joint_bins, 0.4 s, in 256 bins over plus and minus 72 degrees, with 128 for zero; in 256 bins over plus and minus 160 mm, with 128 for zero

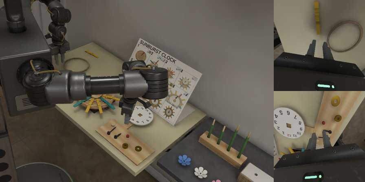R joints 99 27 -117 116 -66 -3 36, 451 -199 97, 0 0 -100, -64 -77 0, 21. L joints 95 66 -121 142 -71 -20 87, 296 379 78, 1 0 -100, 97 25 1, 24. Torso joints 754. Base. Camera -76 -1122 1138, 40 66 -63, 89 -44 10

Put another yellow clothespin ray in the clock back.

128 128 128 127 128 128 127 49 121 151 125 119 135 122 116 64 128 128 128 128
